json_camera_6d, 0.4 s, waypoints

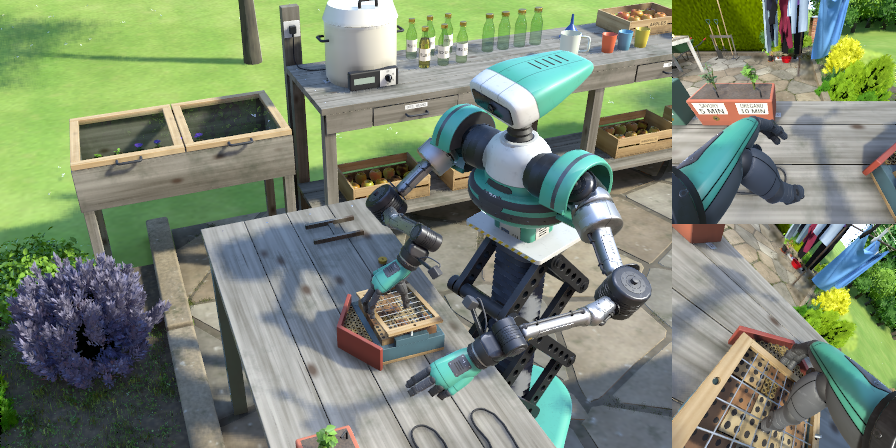R 132 219 1868, 2 80 60, -95 20 -24, 81, tips 15 -7 124, 23 90 125, 6 88 125, -10 40 66, -21 39 59. L 201 341 1586, -31 46 83, 81 -32 49, 73, tips 15 -2 124, 24 -91 126, 6 -91 125, -10 -40 66, -21 -39 59. Base. Camera 1263, -4 -85 -52
{"right": {"position": [0.132, 0.219, 1.868], "rotation": [0.308, 0.565, -0.765, -0.951, 0.196, -0.238], "gripper": 0.081, "thumb": [0.015, -0.007, 0.124], "index": [0.023, 0.090, 0.125], "middle": [0.006, 0.088, 0.125], "ring": [-0.010, 0.040, 0.066], "little": [-0.021, 0.039, 0.059]}, "left": {"position": [0.201, 0.341, 1.586], "rotation": [-0.490, -0.827, 0.276, 0.813, -0.320, 0.487], "gripper": 0.073, "thumb": [0.015, -0.002, 0.124], "index": [0.024, -0.091, 0.126], "middle": [0.006, -0.091, 0.125], "ring": [-0.010, -0.040, 0.066], "little": [-0.021, -0.039, 0.059]}, "base": [0.000, 0.000, 0.000]}

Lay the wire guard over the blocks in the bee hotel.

{"right": {"position": [0.132, 0.212, 1.864], "rotation": [0.309, 0.565, -0.765, -0.951, 0.196, -0.238], "gripper": 0.065, "thumb": [0.015, 0.005, 0.126], "index": [0.023, 0.085, 0.125], "middle": [0.006, 0.082, 0.125], "ring": [-0.010, 0.040, 0.063], "little": [-0.020, 0.039, 0.057]}, "left": {"position": [0.201, 0.341, 1.586], "rotation": [-0.490, -0.827, 0.276, 0.813, -0.319, 0.487], "gripper": 0.073, "thumb": [0.015, -0.002, 0.124], "index": [0.024, -0.091, 0.126], "middle": [0.006, -0.091, 0.125], "ring": [-0.010, -0.040, 0.065], "little": [-0.021, -0.039, 0.060]}, "base": [0.000, 0.000, 0.000]}
